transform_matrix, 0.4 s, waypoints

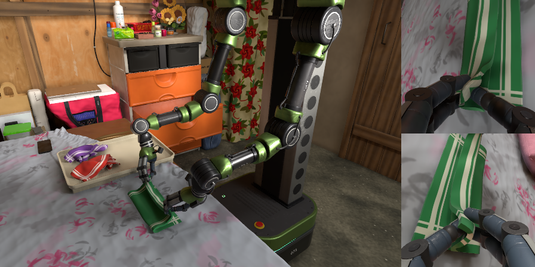R 581 -130 536, 43 69 -58, 70 14 69, 0, tips 0 -7 145, 12 3 147, -12 3 146. L 596 89 535, 57 -55 -61, -72 3 -69, 0, tips 0 8 143, 12 -5 146, -12 -4 146. Base. Camera 947 809 1192, -51 -75 -41, -82 57 0
right matrix: -0.562 0.705 0.433 0.581 0.711 0.144 0.689 -0.130 0.423 0.695 -0.582 0.536; gripper: 0.000; thumb: 0.000 -0.007 0.145; index: 0.012 0.003 0.147; middle: -0.012 0.003 0.146
left matrix: -0.401 -0.720 0.566 0.596 -0.832 0.028 -0.554 0.089 0.383 -0.694 -0.610 0.535; gripper: 0.000; thumb: 0.000 0.008 0.143; index: 0.012 -0.005 0.146; middle: -0.012 -0.004 0.146
base: 0.000 0.000 0.000

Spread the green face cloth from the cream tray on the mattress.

right matrix: -0.549 0.725 0.415 0.560 0.711 0.145 0.688 -0.127 0.439 0.673 -0.595 0.510; thumb: 0.000 0.022 0.127; index: 0.012 -0.020 0.134; middle: -0.012 -0.017 0.134
left matrix: -0.392 -0.736 0.552 0.576 -0.832 0.028 -0.553 0.091 0.392 -0.677 -0.623 0.510; thumb: 0.000 -0.016 0.129; index: 0.012 0.017 0.134; middle: -0.012 0.017 0.134
